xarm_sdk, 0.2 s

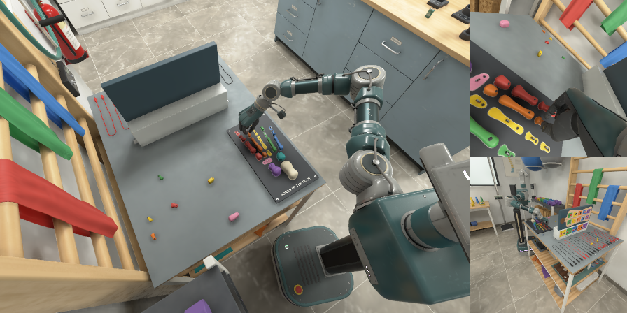R 278 -564 840, 2 -4 -100, 95 31 1, 0, tips 15 37 124, 16 57 125, 6 43 74, -10 40 66, -21 39 60. Base. Camera 427 19 1692, -7 -48 -88, -98 18 -2
arm.set_servo_cartesian([278.2, -564.0, 840.1, 179.4, 2.5, 108.0])
arm.set_gripper_position(0)
arm.move_thumb(15.4, 37.0, 124.2)
arm.move_index(15.9, 57.4, 125.3)
arm.move_middle(5.9, 43.3, 73.9)
arm.move_ring(-9.8, 40.0, 66.2)
arm.move_little(-20.9, 38.6, 59.7)
base.move(0.0, 0.0, 0.0)

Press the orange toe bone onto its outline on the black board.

arm.set_servo_cartesian([277.3, -564.3, 839.5, 179.4, 2.6, 108.0])
arm.set_gripper_position(2)
arm.move_thumb(15.4, 41.0, 124.2)
arm.move_index(16.9, 53.4, 125.3)
arm.move_middle(5.8, 43.2, 73.9)
arm.move_ring(-9.9, 40.0, 66.4)
arm.move_little(-20.6, 38.7, 59.7)
